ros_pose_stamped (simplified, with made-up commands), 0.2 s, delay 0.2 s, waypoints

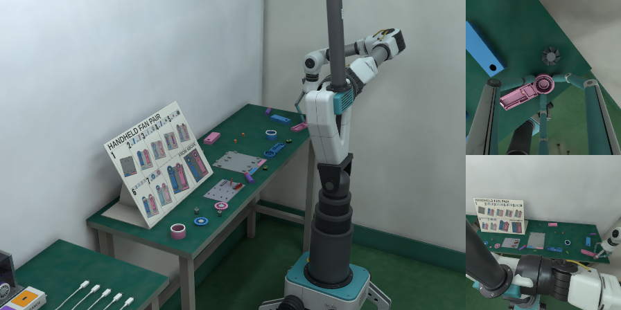R 341 -550 16, 0 0 -100, -95 -31 0, 42, tips 0 -26 199, 24 15 199, -24 14 199. Base. Camera -625 1849 1097, 45 -78 -44, -87 -50 0
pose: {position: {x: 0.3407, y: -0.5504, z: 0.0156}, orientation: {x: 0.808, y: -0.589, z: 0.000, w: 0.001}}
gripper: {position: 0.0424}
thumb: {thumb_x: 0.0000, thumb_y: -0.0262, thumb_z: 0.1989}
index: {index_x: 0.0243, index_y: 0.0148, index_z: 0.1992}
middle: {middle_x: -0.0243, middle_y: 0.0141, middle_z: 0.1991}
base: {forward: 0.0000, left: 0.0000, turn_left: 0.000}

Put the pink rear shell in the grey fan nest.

pose: {position: {x: 0.3427, y: -0.5437, z: 0.0379}, orientation: {x: 0.805, y: -0.593, z: 0.002, w: 0.001}}
gripper: {position: 0.0274}
thumb: {thumb_x: 0.0000, thumb_y: -0.0175, thumb_z: 0.1970}
index: {index_x: 0.0123, index_y: 0.0070, index_z: 0.1956}
middle: {middle_x: -0.0113, middle_y: 0.0071, middle_z: 0.1961}
